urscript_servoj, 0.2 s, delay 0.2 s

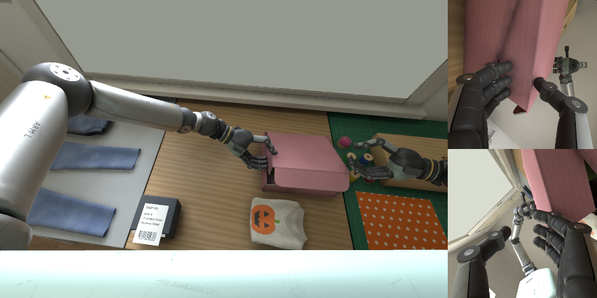R joints 99 92 -147 93 19 63 -80, 432 -396 189, 40 90 -18, -61 11 -79, 32, tips 0 -26 145, 23 24 146, 0 24 147, -23 24 146. L joints 84 15 -131 83 12 33 -84, 468 -150 117, -27 -87 -42, 30 -49 82, 31, tips 0 26 145, 23 -22 147, 0 -23 146, -23 -24 147. Torso joints 750. Base. Head 0 57. Camera 125 -3 703, 54 0 -84, 0 -100 0
servoj([1.7294, 1.6033, -2.5678, 1.6206, 0.3340, 1.0952, -1.4033]) # right
rq_move(190) # right
set_thumb([0.000, -0.026, 0.145]) # right
set_index([0.023, 0.024, 0.146]) # right
set_middle([0.000, 0.024, 0.147]) # right
set_ring([-0.023, 0.024, 0.146]) # right
servoj([1.4643, 0.2560, -2.2885, 1.4454, 0.2133, 0.5689, -1.4601]) # left
rq_move(192) # left
set_thumb([0.000, 0.026, 0.145]) # left
set_index([0.023, -0.022, 0.147]) # left
set_middle([0.000, -0.023, 0.146]) # left
set_ring([-0.023, -0.024, 0.147]) # left
set_torso([0.750])
set_base([0.000, 0.000, 0.0000])
set_head([-0.0015, 0.9986])

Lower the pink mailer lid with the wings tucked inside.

servoj([1.5247, 1.7993, -2.1900, 1.8574, -0.0326, 0.8457, -1.5511]) # right
set_thumb([0.000, -0.026, 0.146]) # right
set_ring([-0.023, 0.023, 0.146]) # right
servoj([1.4641, 0.2553, -2.2878, 1.4436, 0.2130, 0.5698, -1.4591]) # left
rq_move(194) # left
set_thumb([0.000, 0.025, 0.145]) # left
set_middle([0.000, -0.022, 0.146]) # left
set_ring([-0.023, -0.023, 0.146]) # left
set_base([0.000, 0.000, 0.0006])
